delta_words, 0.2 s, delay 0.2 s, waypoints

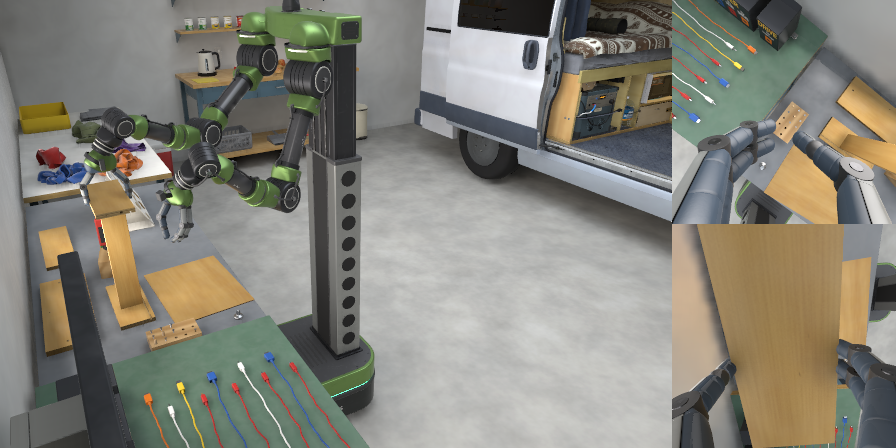R -712 637 1540, -1 100 2, 86 0 50, 103, tips 0 -59 145, 12 61 147, -12 61 147. L -460 666 1331, -20 94 -29, -88 -5 48, 18, tips 0 18 145, 12 -17 147, -12 -17 147. Base. Camera 1045, 0 43 90, 100 1 0

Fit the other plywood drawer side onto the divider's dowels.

R right 1 down 11 tipaway 0 close 14t500553492i500454496m500454497 L right 0 tipaway 0 open 1t500500500i500500500m500500500 B500500500
